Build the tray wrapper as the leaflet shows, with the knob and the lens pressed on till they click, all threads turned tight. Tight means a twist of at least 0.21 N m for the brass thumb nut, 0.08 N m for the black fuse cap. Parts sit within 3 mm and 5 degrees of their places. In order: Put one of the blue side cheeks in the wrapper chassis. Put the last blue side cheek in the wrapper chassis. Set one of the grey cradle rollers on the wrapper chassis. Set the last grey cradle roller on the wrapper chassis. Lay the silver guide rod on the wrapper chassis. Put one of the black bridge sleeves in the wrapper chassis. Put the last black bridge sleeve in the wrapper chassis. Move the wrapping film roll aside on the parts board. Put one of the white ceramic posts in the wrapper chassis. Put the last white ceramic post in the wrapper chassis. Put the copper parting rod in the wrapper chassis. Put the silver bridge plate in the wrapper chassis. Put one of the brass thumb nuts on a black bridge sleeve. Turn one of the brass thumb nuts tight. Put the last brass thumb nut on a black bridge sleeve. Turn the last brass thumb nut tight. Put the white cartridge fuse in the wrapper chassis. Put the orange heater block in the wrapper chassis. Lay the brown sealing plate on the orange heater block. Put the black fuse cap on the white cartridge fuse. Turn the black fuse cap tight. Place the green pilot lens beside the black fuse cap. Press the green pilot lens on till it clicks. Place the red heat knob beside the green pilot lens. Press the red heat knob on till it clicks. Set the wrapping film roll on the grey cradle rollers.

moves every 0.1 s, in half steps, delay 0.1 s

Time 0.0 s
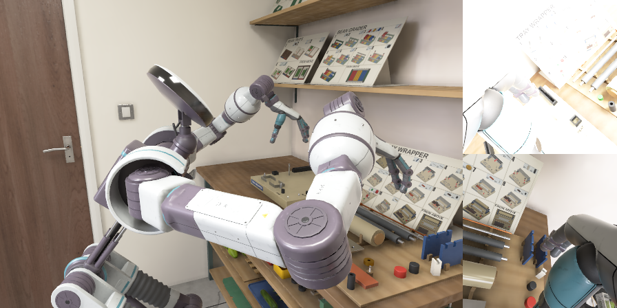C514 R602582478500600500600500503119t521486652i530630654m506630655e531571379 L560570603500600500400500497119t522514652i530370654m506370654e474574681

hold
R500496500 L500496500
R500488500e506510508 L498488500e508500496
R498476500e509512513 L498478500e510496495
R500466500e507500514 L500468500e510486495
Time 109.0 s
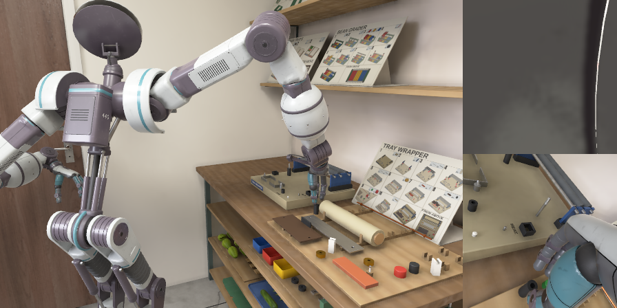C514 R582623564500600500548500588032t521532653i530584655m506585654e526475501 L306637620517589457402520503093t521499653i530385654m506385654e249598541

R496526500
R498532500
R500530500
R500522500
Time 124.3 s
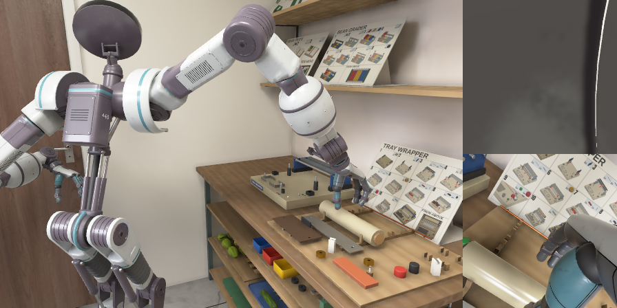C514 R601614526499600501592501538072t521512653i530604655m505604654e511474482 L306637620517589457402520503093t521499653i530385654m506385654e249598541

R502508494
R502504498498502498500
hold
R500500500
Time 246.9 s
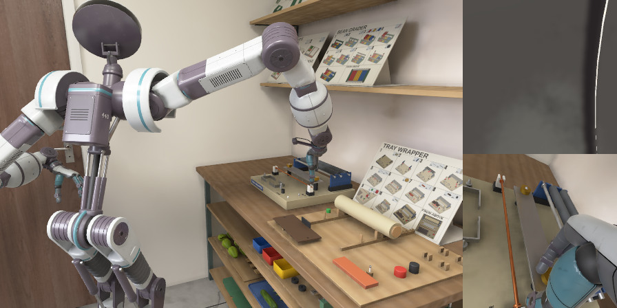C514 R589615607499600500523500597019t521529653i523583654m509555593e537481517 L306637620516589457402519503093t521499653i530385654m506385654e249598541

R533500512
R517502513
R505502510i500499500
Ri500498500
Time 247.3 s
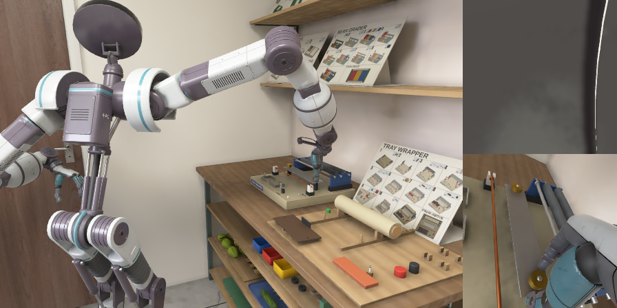C514 R594615610500600500524500597023t521529653i522590655m509555593e539483521 L307637620516589457402519503093t521499653i530385654m506385654e249598541

R498498500
hold
R500500498
R498500492
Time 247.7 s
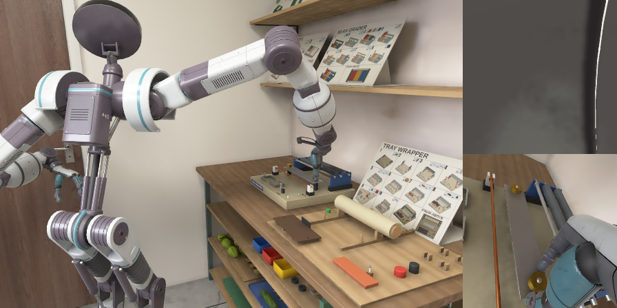C514 R594615610500600500524500597022t521529653i522588655m509555593e539483521 L306637620517589457402520503093t521499653i530385654m506385654e249598541

R499500484
R509498478
R519500473
R518500467i501496499
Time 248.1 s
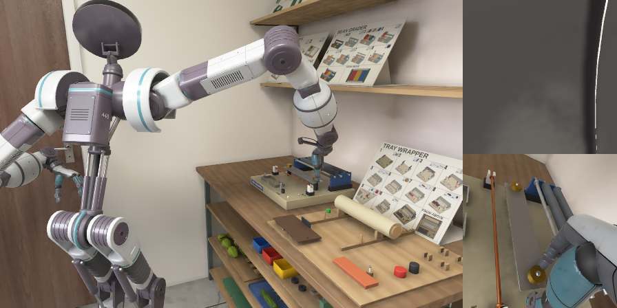C514 R595615607500600500524500597024t521529653i522591656m509555593e539483519 L306637620517589457402520503093t521499653i530385654m506385654e249598541

R506502460i501494499
R488502461i501492498
R470500468i501491498
R455500488i501492499
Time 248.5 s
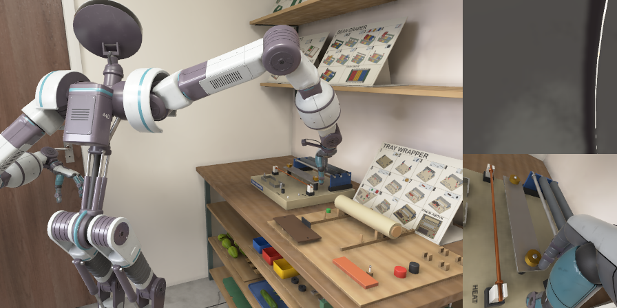C514 R596615599500600500524500597023t521529653i522589655m509555593e537483515 L307637620516589457402519503093t521499653i530385654m506385654e249598541

R454500508i501496500
R467502524i500501501
R482502535i499503501
R498502538
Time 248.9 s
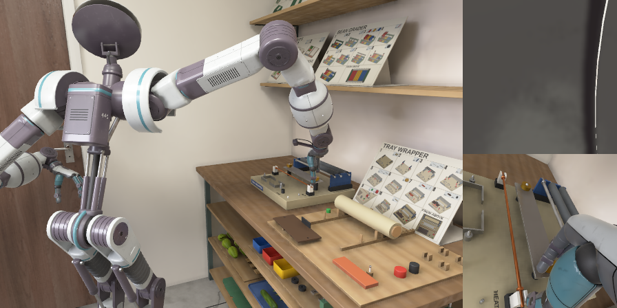C514 R587615601500600500524500597020t521529653i523583654m509555593e535480513 L306637620517589457402520503093t521499653i530385654m506385654e249598541

R516500535i499506501
R531500526i499507501
R537500516i498507501
R533500512i498506500
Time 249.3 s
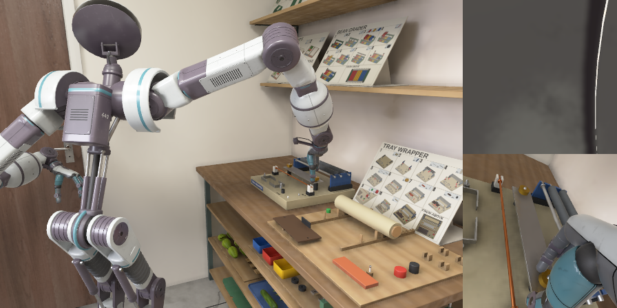C514 R590615608499600500523500597021t521529653i523586655m509555593e538481519 L306637620517589457402520503093t521499653i530385654m506385654e249598541

R519500513500496498500e508516506
R505500510500466500500i500499500
R502498504500434500500i500498500
R502498500500420500500
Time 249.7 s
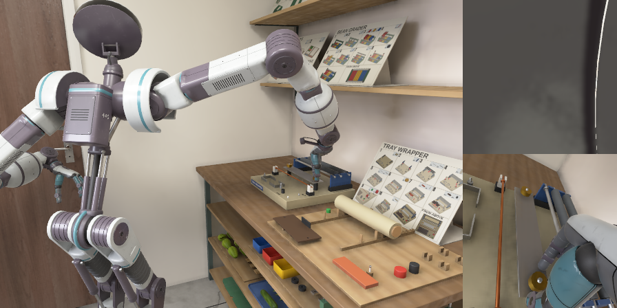C514 R594615610500600499506501600023t521529653i522590655m509555593e540486520 L306637620517589457402520503093t521499653i530385654m506385654e249598541

R502502500500418500500i500498500
R502502500500416500500
R500502498498416502500
R500500498498418502500
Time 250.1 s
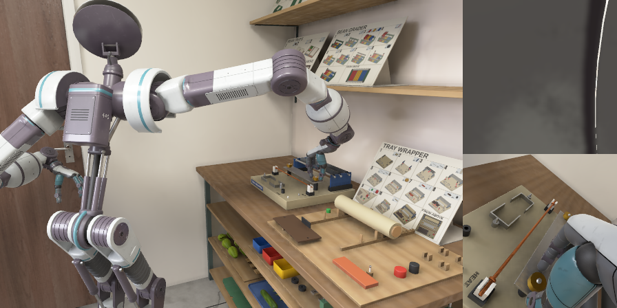C514 R594615611501600501446500584022t521529653i522588655m509555593e544500522 L307637620517589457402520503093t521499653i530385654m506385654e249598541

R500500498498424502500
R500502500498450502500
R500504502
hold
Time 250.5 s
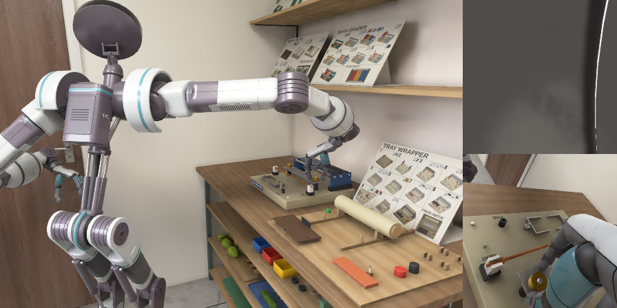C514 R594615611500600501415499553022t521529653i522587655m509555593e548517528 L307637620516589457402519503093t521499653i530385654m506385654e249598541

hold
hold
Rt500501500i500497500
Rt500504500i501494500
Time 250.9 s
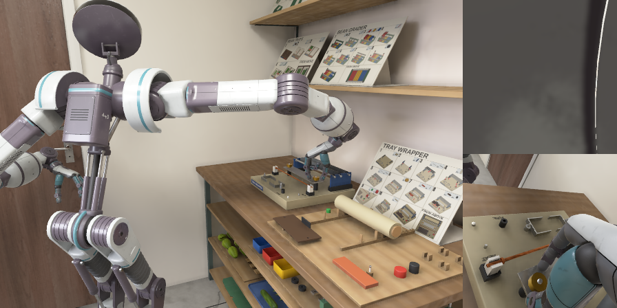C514 R593615611500600500415500553022t521529653i522587655m509555593e548518528 L306637620517589457402520503093t521499653i530385654m506385654e249598541

Ri501493500
Rt500504500i501493500
Rt500504500i501494500
Rt500504500i500499499
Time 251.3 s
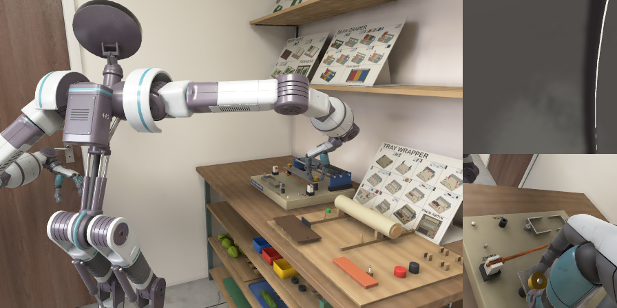C514 R593615611500600500415500553014t522533653i523580656m509555593e548518528 L306637620517589457402520503093t521499653i530385654m506385654e249598541

Rt500504499i501493498
Rt501516496i503481494m500500497
R500500500t502527491i505470489m500499496
Rt503530489i506467487
Rt503530489m500500496
Rm500500496
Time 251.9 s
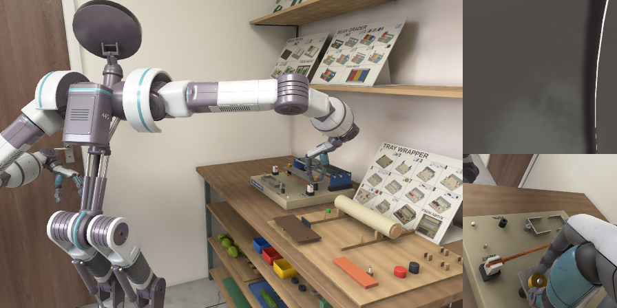C514 R593615611500600500415500553010t522536653i523578655m509554589e548518528 L306637620517589457402520503093t521499653i530385654m506385654e249598541

Rm500500496
Rm500500496
hold
R500500500500504498500m500500496
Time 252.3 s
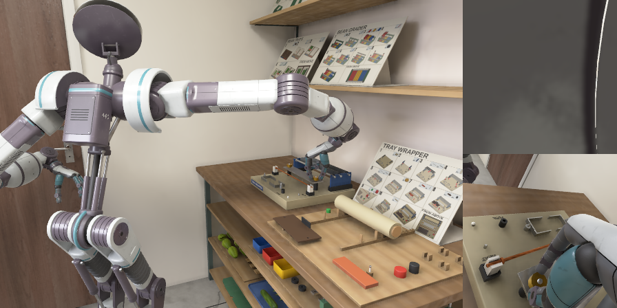C514 R593615611500600500415500553010t522536653i523578655m509554584e548518528 L306637620516589457402520503093t521499653i530385654m506385654e249598541

R502500500500530498500
R502500500500558500500m500501497e487434475
R500500500500572500500
R502498500502576500500
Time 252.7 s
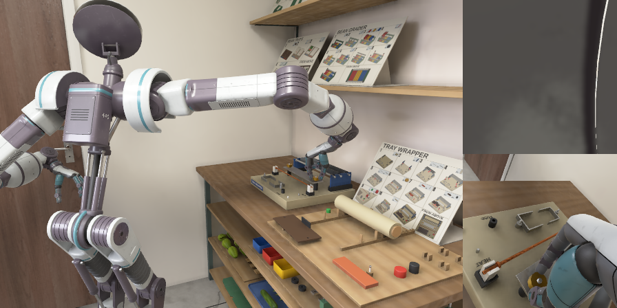C514 R594616611500600500429500570010t520536652i524578655m509555580e547511526 L306637620517589457402520503093t521499653i530385654m506385654e249598541

R502498498502576500500
R502498498502576498500t509530490m500501499
R502500498500576498500e477436481
R502498498500576498500
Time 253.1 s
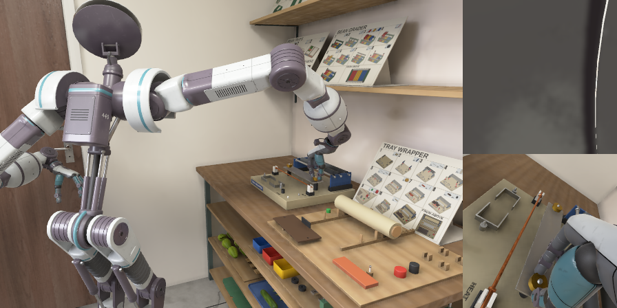C514 R593616611500600500477500597009t516536652i525576654m509556579e543495521 L306637620517589457402519503093t521499653i530385654m506385654e249598541

R502498498502576498500t512530490i504470488
R502500496502576498500
R500500496500576498500t515530490
R498500498498576498500
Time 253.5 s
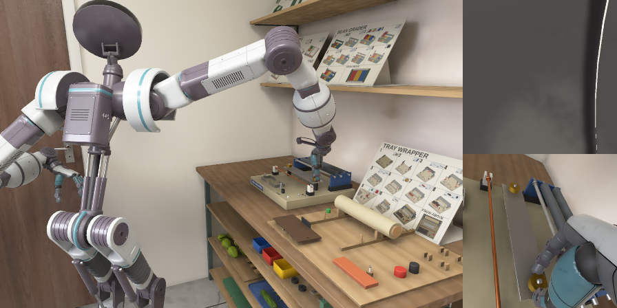C514 R594616611499600500532500595008t513538652i531575655m509556579e539482523 L306637620516589457402519503093t521499653i530385654m506385654e249598541

R498500500498576498500t519528490i497471486
R498500500500574498500t521528490i497470486
R498500496500556498500t523529490i498471487
R500500494498538500500t525531489i502473488
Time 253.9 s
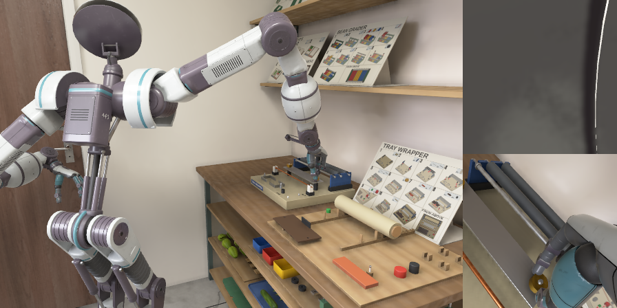C514 R594615611500600501577500564008t510537651i526575654m509556579e537468539 L306637621516589457402519503093t521499653i530385654m506385654e249598541

R500500498500484500500
Rt527532489i504474490
hold
hold
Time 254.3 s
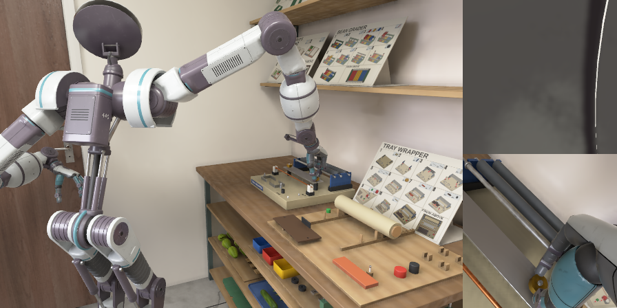C514 R594615611500600501577499564011t514535652i524576654m509556579e537468539 L307637621516589457402520503093t521499653i530385654m506385654e249598541

hold
R500500504500500500500
R500500502
hold
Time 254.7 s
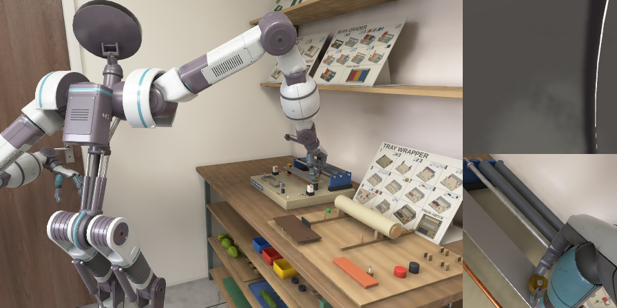C514 R594615611500600500576499565011t516534652i524576655m509556579e537469539 L306637621517589457402520503093t521499653i530385654m506385654e249598541

hold
Rt514521495i503484495
Rt502504499i500497499
Rt500499500i500501500
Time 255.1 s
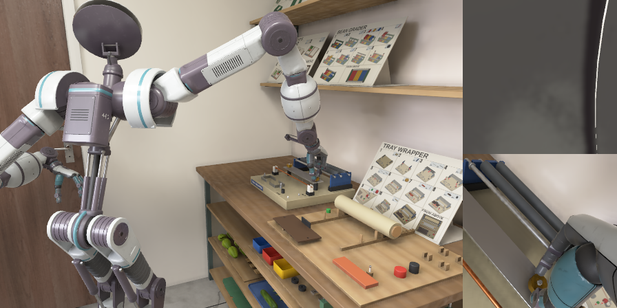C514 R594615611500600501576499566012t516534653i524576655m509556579e537469538 L306637620516589457402519503093t521499653i530385654m506385654e249598541

hold
Rt502500500i499501500
Rt502500500i499501500
Rt502497500i499504500
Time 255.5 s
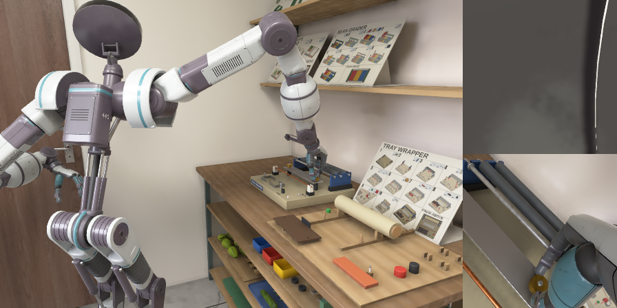C514 R594615611500600501576499565015t514532653i524578655m509556579e537469539 L306637620516589457402519503093t521499653i530385654m506385654e249598541

Rt505495500i499510500m500501504
Rt507495500m500498508
Rt505498501m500496508
Rt502501501i500501500m500498509
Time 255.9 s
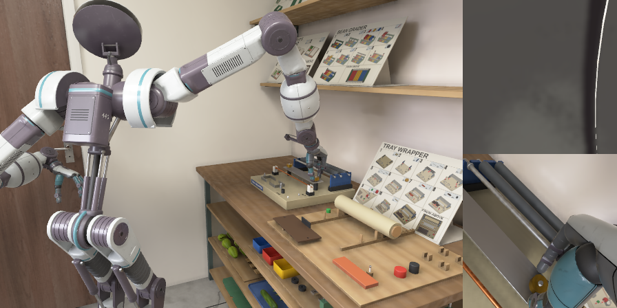C514 R594615611500600501577499564023t519527653i522586655m509556582e537469539 L306637620516589457402519503093t521499653i530385654m506385654e249598541

Rm500500507
R500498500t500502500m500500503
R500492498500502500500m500501502
R500484496500504500500
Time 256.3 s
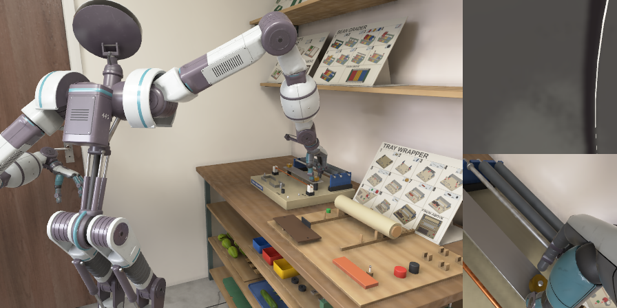C514 R594615611500600501577499564022t521528654i522587655m509554592e537468539 L306637620516589457402519503093t521499653i530385654m506385654e249598541

R500472498
R500462496500500500500
R499458488500494500500
R499462476498486500500t500498500i499502500
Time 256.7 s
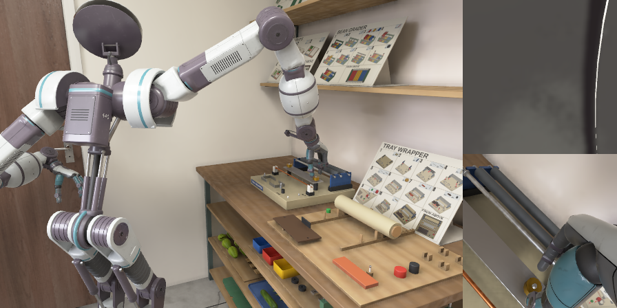C514 R594610611500600501578499563022t521529653i523587655m509554592e535464539 L306637620516589457402519503093t521499653i530385654m506385654e249598541

R498472460498476498500t500497500i499503500
R499482446498468498500
R499492436498464498500
R500500432496462498500
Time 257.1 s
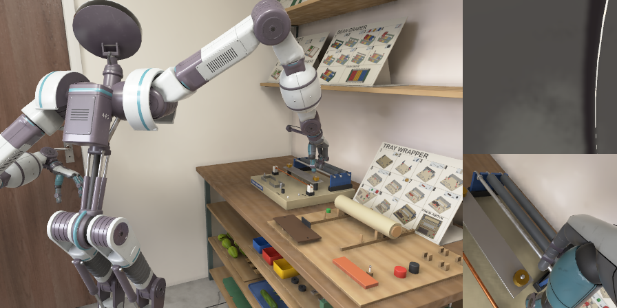C514 R594603603502600500566499575026t521526653i522590655m509555593e530461527 L306637621517589457402520503093t521499653i530385654m506385654e249598541

R500504434496462498500
R500502434498462498500
R498504430498460496500
R498504424498458496500
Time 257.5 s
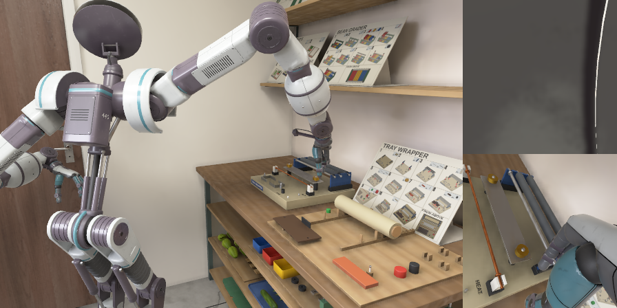C514 R593603588505600499542499591026t521526653i522590655m509555593e527469508 L306637620517589457402520502093t521499653i530385654m506385654e249598541

R498506422498456496500
R498506418498454496500
R498506418498452496500
R498504418498452496500e484538455
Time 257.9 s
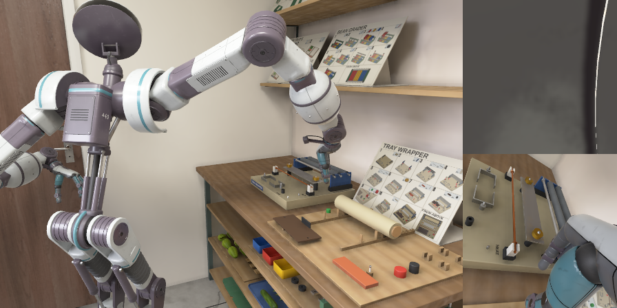C514 R593604571509600500510499600026t521526653i522590655m509555593e522478492 L306637620517589457402520502093t521499653i530385654m506385654e249598541

R499506416498454496500
R501506414498454496500
R501506416500454496500
R500506418500454498500
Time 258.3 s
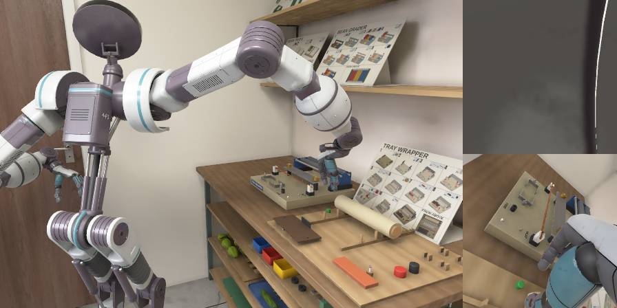C514 R592606553513599504474499597026t521526653i522590655m509555593e518486483 L306637620517589457402520503093t521499653i530385654m506385654e249598541

R501508416500454498500e499528486
R501508412500456496500e499528486
R499510406500462496500e497522488
R500512398502470496500
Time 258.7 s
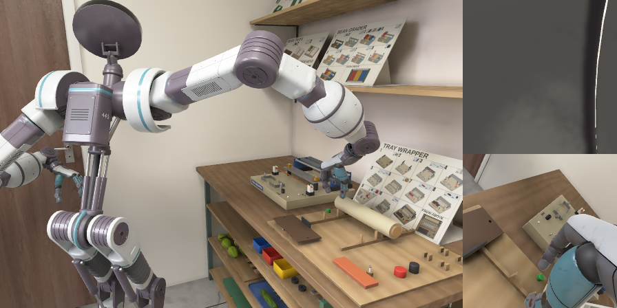C514 R592608535514598511443499582026t521526653i522590655m509555593e517492479 L306637620517589457402520503093t521499653i530385654m506385654e249598541

R500514392502478494500
R498516384502488494500e481518475
R496520380502496494500e478526469
R497524376504498494500e478530471
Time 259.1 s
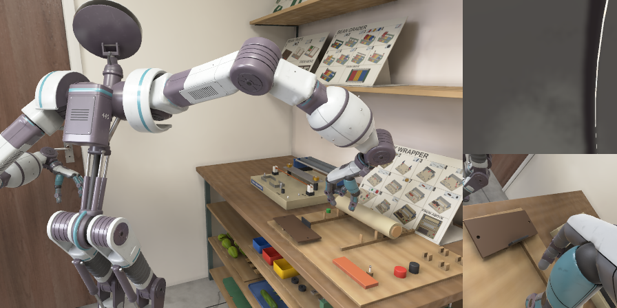C514 R591611513516597517429499571026t521526653i522590655m509555593e514497474 L306637620517589457402520503093t521499653i530385654m506385654e249598541

R497528378504500494500e481536473
R496528380504500494500e485542475
R496528380502500494500e487546479
R498530382502502494500e491554483
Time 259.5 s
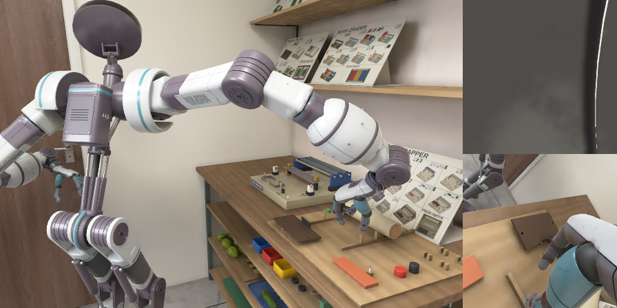C514 R590617486520596521428499570026t521526653i522590655m509555593e510505468 L306637620517589457402520503093t521499653i530385654m506385654e249598541

R498530394502502496500
R499528412502500496500
R499524438500500496500
R500518464
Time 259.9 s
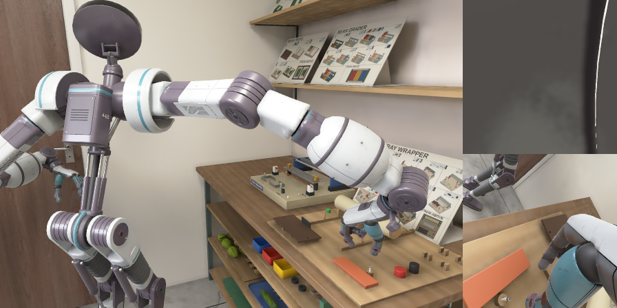C514 R590623463523594525428499570026t521526653i522590655m509555593e509518465 L306637620517589457402520503093t521499653i530385654m506385654e249598541

R501510482
hold
hold
hold
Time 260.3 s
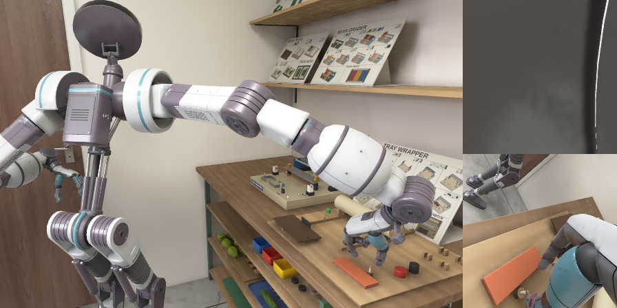C514 R590626458524594525429500570026t521526653i522590655m509555593e509522465 L306637620517589457402520503093t521499653i530385654m506385654e249598541

R504504500t500505500i500496500
R510508501t500507500i501494500
R514512499i501494500
R516516499t500505500i501494500e508534508
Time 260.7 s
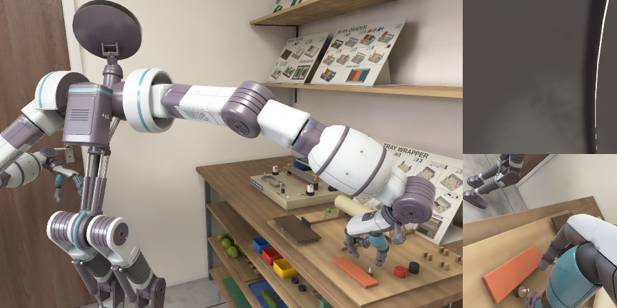C514 R590626458524594524429500570021t521529653i522587655m509555593e510523466 L306637620517589457402520503093t521499653i530385654m506385654e249598541

R512522499t500505500i501494500e502540504
R506524500t500501500i500498500e502532504
R502520500t500504499i500496499m500500499e498524502
R502514500t500501500i500499500m499500500e494520500
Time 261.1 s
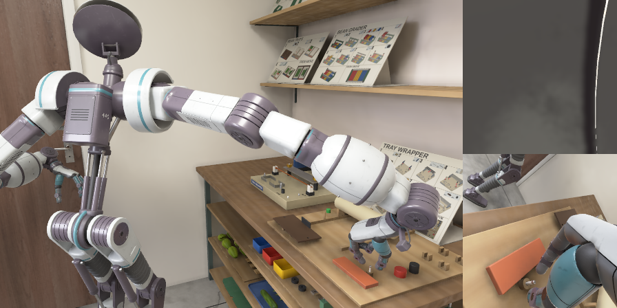C514 R593631458524594524429500570012t521535654i523580655m509555593e512531468 L306637620516589457402519503093t521499653i530385654m506385654e249598541

Rt500502500i500497500e496508500
R500504500t500502500i500497500m500500498
Rt500501500i500501500m500500501
Rt500501500i500499500
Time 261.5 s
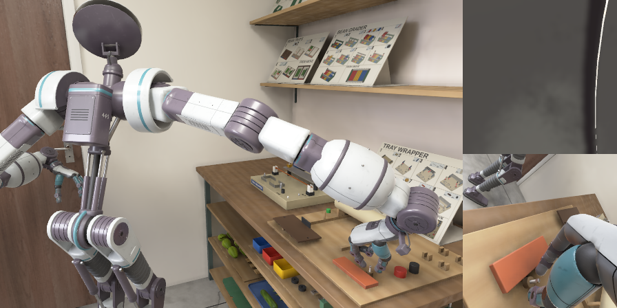C514 R593633458524594524429500570010t522536653i523578655m508554592e511534468 L306637620517589457402520503093t521499653i530385654m506385654e249598541

Rt500504500i501496500
Rt500505500
Rt500505500i501495500
Rt499504500i500496500
